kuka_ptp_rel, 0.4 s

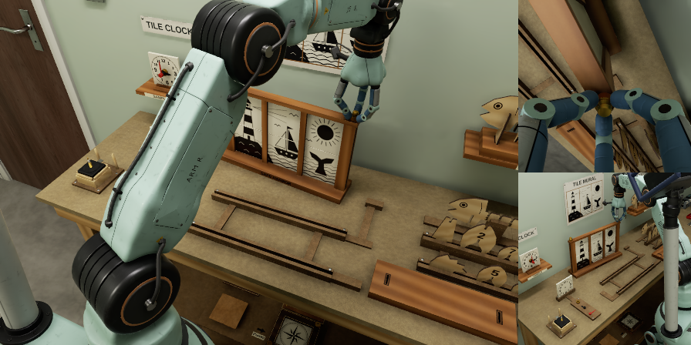R joints 22 28 63 4 80 39, 531 -208 262, 0 1 -100, 47 -88 0, 15, tips 0 -16 146, 13 8 146, -13 7 146. Torso joints 201. Base. Camera -248 -314 754, 68 31 -66, 40 -91 -1

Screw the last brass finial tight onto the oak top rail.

PTP_REL {A1 0.06, A2 -0.02, A3 -0.03, A4 0.09, A5 0.10, A6 44.92}
GRIP(0.4)
SET_index({index_x -1.0, index_y 0.3, index_z -0.9})
